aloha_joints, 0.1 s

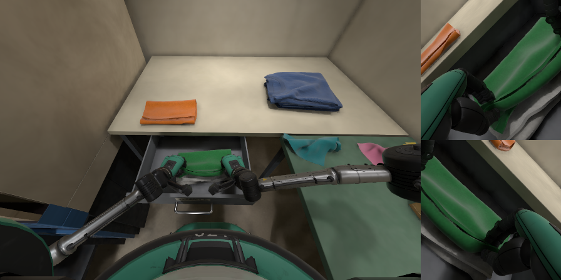R joints 64 45 -113 120 -7 -65 99, 373 -66 763, 17 4 -98, 96 23 18, 5, tips 17 39 123, 22 59 126, 5 59 125, -12 53 122, -27 54 109. L joints -7 42 -36 124 -8 -50 47, 370 123 766, 17 -5 -98, -95 24 -18, 3, tips 16 -41 123, 20 -59 125, 5 -58 125, -12 -52 122, -28 -54 109. Torso joints 288. Base. Head 0 49. Camera 112 0 1334, 60 0 -80, 0 -100 0
[-0.118, 0.738, -0.633, 2.167, -0.133, -0.871, 0.815, 0.03, 0.016, -0.041, 0.123, 0.020, -0.059, 0.125, 0.005, -0.058, 0.125, -0.012, -0.052, 0.122, -0.028, -0.054, 0.109, 1.115, 0.778, -1.967, 2.102, -0.114, -1.139, 1.723, 0.05, 0.017, 0.039, 0.123, 0.022, 0.059, 0.126, 0.005, 0.059, 0.125, -0.012, 0.053, 0.122, -0.027, 0.054, 0.109, 0.288, 0.000, 0.000, 0.000, 0.001, 0.851]

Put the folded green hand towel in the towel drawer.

[-0.116, 0.735, -0.642, 2.157, -0.120, -0.885, 0.806, 0.00, 0.019, -0.067, 0.110, 0.020, -0.039, 0.118, 0.005, -0.050, 0.121, -0.012, -0.053, 0.122, -0.028, -0.054, 0.109, 1.103, 0.769, -1.970, 2.092, -0.105, -1.140, 1.719, 0.00, 0.019, 0.067, 0.110, 0.020, 0.040, 0.118, 0.005, 0.049, 0.121, -0.012, 0.052, 0.122, -0.027, 0.055, 0.109, 0.288, 0.000, 0.000, 0.000, 0.001, 0.851]
